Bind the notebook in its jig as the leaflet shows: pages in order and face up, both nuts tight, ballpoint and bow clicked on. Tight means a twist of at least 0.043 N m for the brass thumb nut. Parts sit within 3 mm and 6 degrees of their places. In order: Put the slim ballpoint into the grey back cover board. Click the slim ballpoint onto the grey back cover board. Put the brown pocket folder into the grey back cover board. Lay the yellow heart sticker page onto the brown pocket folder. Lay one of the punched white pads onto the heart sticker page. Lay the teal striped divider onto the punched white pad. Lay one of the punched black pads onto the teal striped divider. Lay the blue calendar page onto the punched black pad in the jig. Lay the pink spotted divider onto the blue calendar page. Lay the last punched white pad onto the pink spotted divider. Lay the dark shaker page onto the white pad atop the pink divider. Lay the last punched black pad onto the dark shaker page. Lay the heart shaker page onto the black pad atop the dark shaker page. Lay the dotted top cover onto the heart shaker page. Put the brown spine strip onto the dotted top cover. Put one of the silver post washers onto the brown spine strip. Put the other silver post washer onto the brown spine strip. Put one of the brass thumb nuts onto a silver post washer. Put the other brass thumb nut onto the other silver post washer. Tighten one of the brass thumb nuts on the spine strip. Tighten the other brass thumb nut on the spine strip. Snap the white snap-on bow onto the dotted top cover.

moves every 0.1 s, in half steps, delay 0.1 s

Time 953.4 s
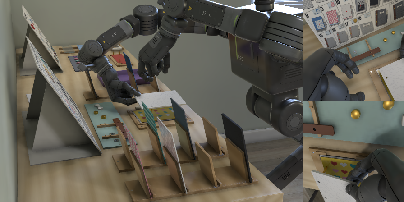C519 R487619598592515464486599506000t515539624i522552626m506551625r490543556l478542551e494567674 L503588558518589541590469529034t515477624i524429625m507429625r490460566l479461559e574548491

R501504502
R501512502500502500500e501500497
R501518502
R501518502500502500500
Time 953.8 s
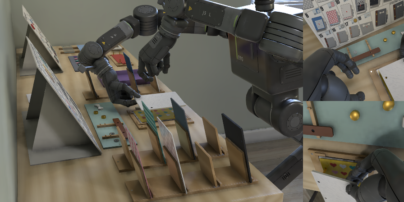C519 R487622597592515463486599506000t515539624i522552626m506551625r490543556l478542551e494567674 L503588558518589541590468529034t515477624i524429625m507429625r490460566l479461559e574548491

R501514502
hold
R501500502
hold
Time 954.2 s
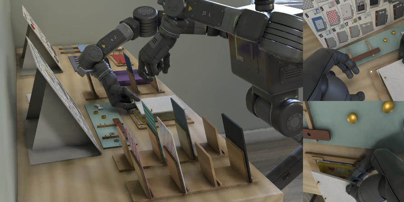C519 R487624598592515463486599506000t515539624i522552626m506551625r490543556l478542551e494568673 L503588558518589541590469529034t515477624i524429625m507429625r490460566l479461559e574548491

hold
R501494502t501519492i499490496m499490495 L499494484499500503500t500496500i500504500m499504500
R501492502t501500500i500499500m500499500 L497488462t501491498i499504499m499504499r500500499
R503490501t500499500i500501500m500501500 L495482429499500506500t500499500i500501500m500501500r500500501
R503490501t500499500i499502500m500502500 L494478409497500507500t500496500i499502500m500502500r500499500
R501490502t500499499i499502499m500502499 L491480389498500508500t501483495i499508498m500508497r500499498l500500498e548516479
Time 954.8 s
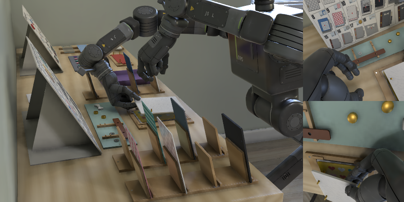C519 R487623598592515463486599506002t515536624i522553626m506552626r490543556l478542551e494568674 L502586549516590540591471529026t516473623i524432625m506432625r490460566l479461559e580550488

R499490503t500499499i499503499m500502499 L490486383496500509500t499500500i500500501m500501500r500500499l500501500e548514482
R485492507t500493500i500509500m500510499r500500503l500499503 L488500382496500509500t499506501i501498501r500501501l500500501
R473488513t500489501i501512501m500514500r500499504 L490512383496500509500t499511503
R467464512499500503500t500492500i502510500m500511500r500498507l501498506 L488522389498500508500m500498501r500500501
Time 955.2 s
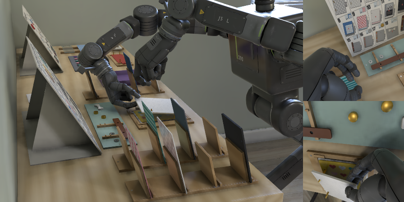C519 R485621598592515463486599506013t515532624i522560625m506560625r490542558l478541552e494568673 L500584526511592539593477529022t515471623i524433625m506434624r490460566l479461559e589554484

R475438506498500508500t500496501l500499503 L490526399498500508500
R496420490492500524500r500501503 L494522423497500507500
R515420479485500540500r500500502l500500502 L497516447
R528424470481500552500r500500502e517420549 L499506477
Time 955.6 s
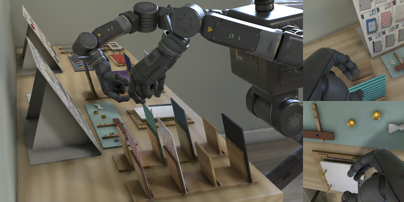C519 R481610597590523462476597503027t515526625i523568625m506568625r490541563l478540556e495558677 L497589507507592538594481529026t515474624i524433625m506433625r490460566l479461560e593559482

R532432468481500555500t500501499e523422547 L501500494498498501500
R534434464480500558500r500499501l500500502e526424540
R534436464480500558500r500499501 L501498502
R534434464480500558500l501500501
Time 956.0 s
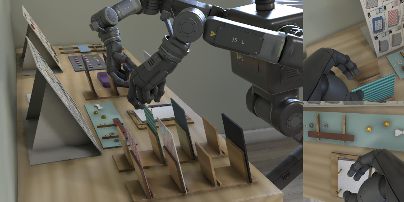C519 R487598590576550458442581491026t515527624i523568625m506568625r490540566l478539559e500543685 L497590505506593537594482530026t515474624i524433625m506433625r490460566l479461560e594558483

R535436466479500556500
R535438466479498556500
R536440467481498555500e541428505
R530448473482500547500e540434500
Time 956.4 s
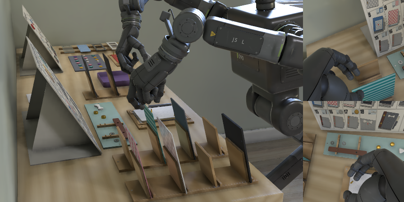C519 R492587583553569450416551481026t515527624i523568625m506568625r490540566l479539559e507530689 L497590505506593537594482530026t515474624i524433625m506433625r490460566l479461560e594559482

R524462482487500532500e533450496
R513478491492500517500
hold
hold
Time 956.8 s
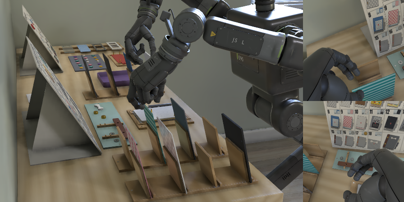C519 R496581579539574445408532478026t515527624i523568625m506568625r490540566l479539559e512523689 L497590505506593537594482530026t515474624i524433625m506433625r490460566l479461560e593559482

hold
hold
R501498502
hold
L502496503
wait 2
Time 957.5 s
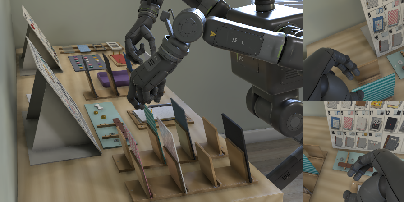C519 R495581579539574445408532478026t515527624i523568625m506568625r490540566l479539559e512524689 L497590505506593537594482530026t515474624i524433625m506433625r490460566l479461560e594559482

hold
L504508507t500494500i500505500m500505500
L505520511
L505532516t500495500i500505500m500505500e508506497
L505536518t500496500i500505500m500505500e506504498
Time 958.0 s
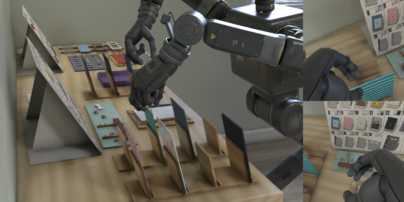C519 R495581579539574445408532478026t515527624i523568625m506568625r490540566l479539559e511524688 L498594507506593537594482530016t515469624i524438625m506438625r490460566l479461560e594560482

L505534518t500496500i500505500m500505500
L504526517t500496500i500506500m500505500
L502516511t500496500i500506500m500505500
Lt500495500i500506500m500505500
